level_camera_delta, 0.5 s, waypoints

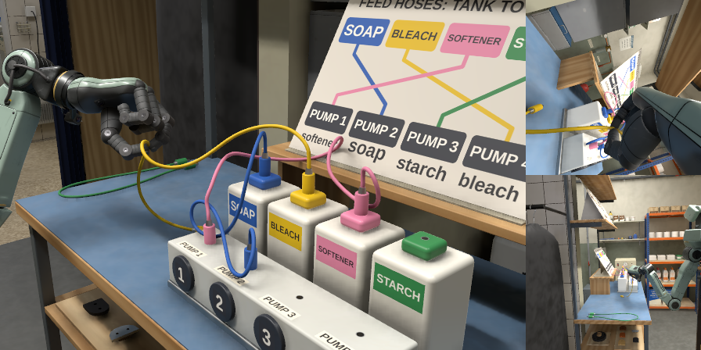R -180 255 862, 47 68 -56, 87 -45 19, 0, tips 23 45 128, 25 62 130, 8 54 76, -14 52 67. Base. Camera 443, 0 32 95, 100 0 0

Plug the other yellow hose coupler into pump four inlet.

R502578453510509495501t502522487i505479486m500500501r500499500
